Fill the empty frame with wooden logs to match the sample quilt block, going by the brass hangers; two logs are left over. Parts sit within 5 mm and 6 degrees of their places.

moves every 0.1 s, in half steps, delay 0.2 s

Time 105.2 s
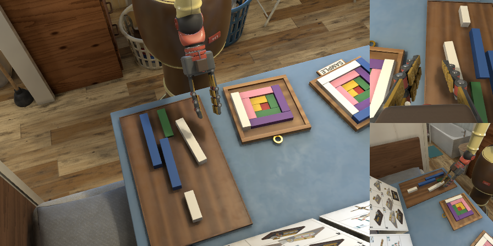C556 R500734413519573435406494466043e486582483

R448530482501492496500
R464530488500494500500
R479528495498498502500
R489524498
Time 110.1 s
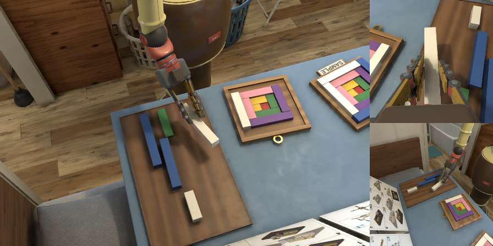C556 R493737413542574447422500437028e469585474

R588500593502424498500e519508479
R588502589502426498500
R583508588502428500500
R578510582500432498500
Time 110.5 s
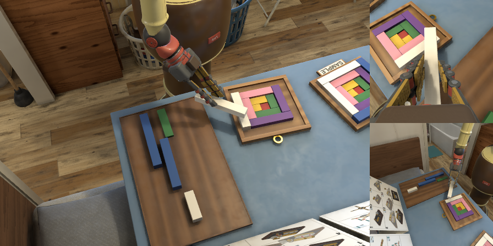C556 R510737431563574474462499407028e471585473

R566510570500444498500
R550510555500458498500
R528510534500472498500
R513508520502486500500
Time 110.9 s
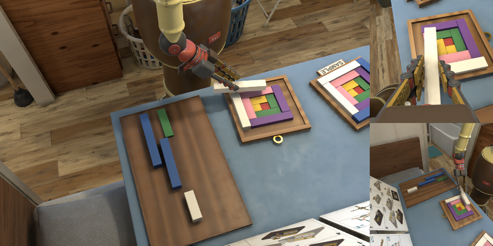C556 R525739446568574503504500400028e480587467

R505504507
R503502504500498500500
hold
hold
